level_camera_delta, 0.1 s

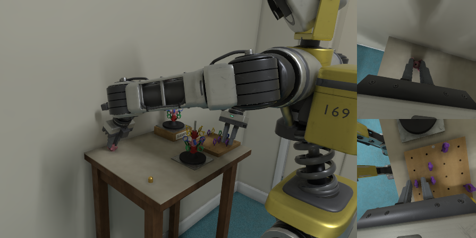R 226 413 981, -23 94 -25, -74 0 68, 24. L -244 422 925, -36 88 30, 63 0 77, 17. Base. Camera 454, 2 31 95, 100 -5 0

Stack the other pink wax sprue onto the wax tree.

R500500500 L501485499500500500497 B500500500
